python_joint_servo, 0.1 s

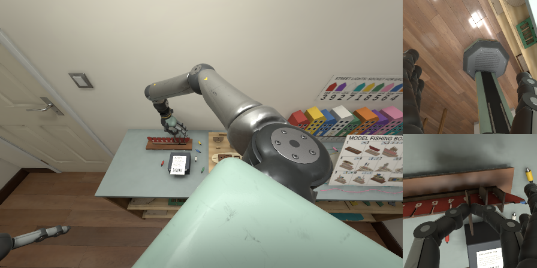R joints 91 34 -123 58 -70 15 -102, 601 -397 114, -11 -9 -99, -77 -62 15, 0, tips 0 -8 144, 23 78 145, 0 6 145, -23 79 145. L joints 126 45 -122 127 -71 16 -103, 432 222 303, 0 0 -100, 0 -100 0, 126, tips 0 76 145, 23 -74 147, 0 -74 147, -23 -74 147. Torso joints 839. Base. Head -51 49. Camera 105 -61 763, 41 -51 -75, -78 -63 0
right.servo_j([1.583, 0.591, -2.154, 1.021, -1.215, 0.265, -1.781])
right.gripper.move(0.000)
right.move_thumb(0.000, -0.008, 0.144)
right.move_index(0.023, 0.078, 0.145)
right.move_middle(0.000, 0.006, 0.145)
right.move_ring(-0.023, 0.079, 0.145)
left.servo_j([2.190, 0.791, -2.138, 2.215, -1.235, 0.275, -1.792])
left.gripper.move(0.126)
left.move_thumb(0.000, 0.076, 0.145)
left.move_index(0.023, -0.074, 0.147)
left.move_middle(0.000, -0.074, 0.147)
left.move_ring(-0.023, -0.074, 0.147)
torso.move(0.839)
base.move(0.000, 0.000, 0.000)
head.move(-0.889, 0.850)

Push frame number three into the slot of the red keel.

right.servo_j([1.540, 0.577, -2.156, 0.987, -1.177, 0.258, -1.781])
right.move_thumb(0.000, 0.012, 0.133)
right.move_index(0.023, 0.077, 0.145)
right.move_middle(0.000, -0.023, 0.126)
head.move(-0.887, 0.850)
